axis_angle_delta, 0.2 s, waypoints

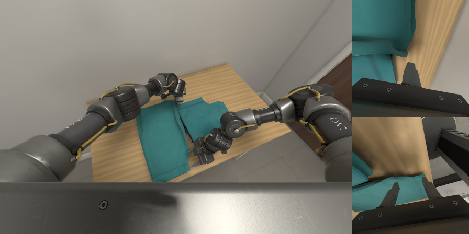R 312 -84 61, -10 41 -91, -98 -22 0, 60. L 701 -18 80, 50 -6 -87, 86 13 49, 0. Base. Head 0 58. Camera 119 1 756, 53 0 -85, 0 -100 0

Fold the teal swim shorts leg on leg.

right position: 0.0 -0.1 -0.1; rotation: -0.09 0.45 0.89 0.3
left position: 0.0 0.0 0.0; rotation: -0.52 0.50 -0.69 0.3
base: -1.1 0.0 3.9
